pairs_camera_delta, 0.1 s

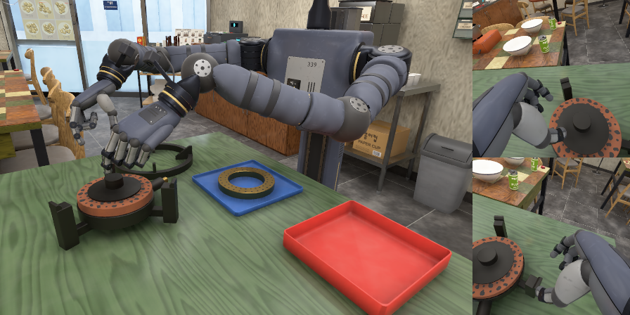R -318 -46 727, 21 98 4, -84 20 -51, 35, tips 15 12 124, 15 81 125, 6 44 74, -10 41 66, -22 39 59. L -211 11 593, -44 77 47, 48 -25 84, 33, tips 15 -14 125, 15 -80 126, 6 -44 74, -10 -41 66, -21 -39 60. Camera 1194, 2 -92 -40

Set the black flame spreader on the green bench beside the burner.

R: position x=+0 y=+0 z=+0 rotation rx=+0.0 ry=-0.1 rz=+0.0 grip=+1 thumb thumb_x=+0 thumb_y=+0 thumb_z=+0 index index_x=+0 index_y=+0 index_z=+0 middle middle_x=+0 middle_y=+0 middle_z=+0 ring ring_x=+0 ring_y=+0 ring_z=+0 little little_x=+0 little_y=+0 little_z=+0 | L: position x=-8 y=-2 z=+8 rotation rx=+0.0 ry=-0.1 rz=+0.0 grip=+3 thumb thumb_x=+0 thumb_y=+2 thumb_z=+0 index index_x=+0 index_y=-1 index_z=+0 middle middle_x=+0 middle_y=+0 middle_z=+0 ring ring_x=+0 ring_y=+0 ring_z=+0 little little_x=+1 little_y=+0 little_z=+0
